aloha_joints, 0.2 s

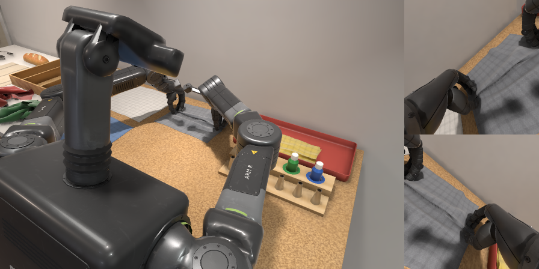R joints 104 -9 -91 45 60 -67 57, 701 106 815, 2 0 -100, 100 7 2, 17, tips 15 30 124, 24 61 125, 6 63 125, -10 40 66, -21 39 60. L joints 95 46 -74 73 66 -63 24, 703 311 815, 2 0 -100, -100 7 -2, 17, tips 15 -30 124, 24 -62 126, 6 -62 125, -10 -40 66, -21 -40 59. Torso joints 140. Base. Camera -100 -305 1380, 71 43 -56, 54 -84 3
[1.658, 0.803, -1.293, 1.280, 1.159, -1.092, 0.425, 0.18, 0.015, -0.030, 0.124, 0.024, -0.062, 0.126, 0.006, -0.062, 0.125, -0.010, -0.040, 0.066, -0.021, -0.040, 0.059, 1.824, -0.161, -1.587, 0.780, 1.054, -1.161, 0.991, 0.18, 0.015, 0.030, 0.124, 0.024, 0.061, 0.125, 0.006, 0.063, 0.125, -0.010, 0.040, 0.066, -0.021, 0.039, 0.060, 0.140, 0.000, 0.000, 0.000]

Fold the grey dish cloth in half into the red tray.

[1.659, 0.804, -1.292, 1.280, 1.167, -1.103, 0.422, 0.10, 0.015, -0.034, 0.124, 0.024, -0.057, 0.126, 0.006, -0.058, 0.125, -0.010, -0.040, 0.066, -0.022, -0.040, 0.059, 1.822, -0.164, -1.583, 0.776, 1.062, -1.170, 0.985, 0.13, 0.015, 0.032, 0.125, 0.024, 0.057, 0.125, 0.006, 0.059, 0.125, -0.010, 0.040, 0.067, -0.021, 0.039, 0.060, 0.140, 0.000, 0.000, 0.000]
